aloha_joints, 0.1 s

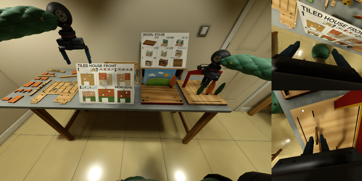R joints 106 82 -105 111 -89 89 -55, 642 -571 102, 0 -1 -100, 99 -11 0, 22. L joints 114 56 -96 112 -72 98 -123, 687 274 299, 0 0 -100, 0 -100 0, 110. Torso joints 554. Base. Camera 144 -10 517, 75 -7 -65, -9 -100 0
[1.996, 0.973, -1.682, 1.954, -1.263, 1.702, -2.152, 1.00, 1.847, 1.435, -1.841, 1.937, -1.546, 1.561, -0.963, 0.20, 0.554, 0.000, 0.000, 0.000]

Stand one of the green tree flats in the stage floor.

[1.996, 0.972, -1.682, 1.953, -1.263, 1.702, -2.152, 1.00, 1.847, 1.435, -1.840, 1.935, -1.544, 1.562, -0.965, 0.00, 0.554, 0.000, 0.000, 0.000]
